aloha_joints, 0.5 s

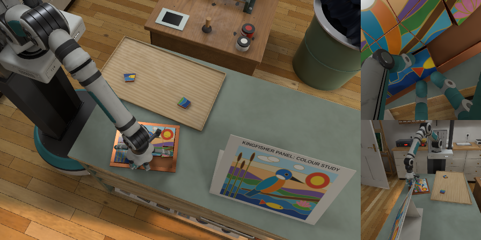R joints 23 49 85 0 47 53, 626 -236 32, 0 0 -100, 24 -97 0, 32, tips 0 -27 148, 112 -36 129, 14 19 149, -13 19 149, -112 -36 129. Torso joints 683. Base. Camera 842 -515 1113, -11 42 -90, 94 34 4
[0.396, 0.847, 1.480, 0.000, 0.812, 0.930, 0.20, 0.000, -0.027, 0.148, 0.112, -0.036, 0.129, 0.014, 0.019, 0.149, -0.013, 0.019, 0.149, -0.112, -0.036, 0.129, 0.683, 0.000, 0.000, 0.000]

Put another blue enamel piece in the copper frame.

[0.396, 0.846, 1.482, 0.000, 0.812, 0.930, 0.31, 0.000, -0.035, 0.146, 0.112, -0.036, 0.130, 0.018, 0.026, 0.148, -0.019, 0.026, 0.148, -0.112, -0.036, 0.129, 0.683, 0.000, 0.000, 0.000]
